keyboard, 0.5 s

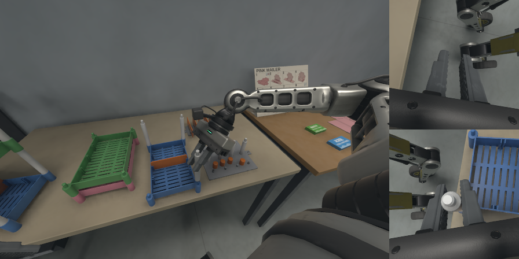R -1 310 240, -53 76 -37, -57 0 82, 17. L -294 314 40, 55 82 15, 26 0 -97, 16. Base. Head -30 37. Camera 469, 0 61 80, 100 0 0

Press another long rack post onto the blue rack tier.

R> d3 f28 s1 x17
